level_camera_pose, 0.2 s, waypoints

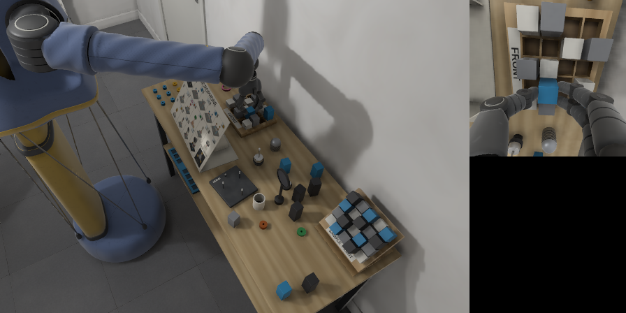R 75 1208 1211, 4 100 -6, 87 -1 49, 30, tips 0 -26 176, 15 26 178, -15 26 177. Base. Camera 1296, 0 79 61, 100 0 0
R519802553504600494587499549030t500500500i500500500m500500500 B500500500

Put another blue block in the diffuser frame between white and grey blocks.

R519802553504600495587499548015t500523490i500482494m500482494
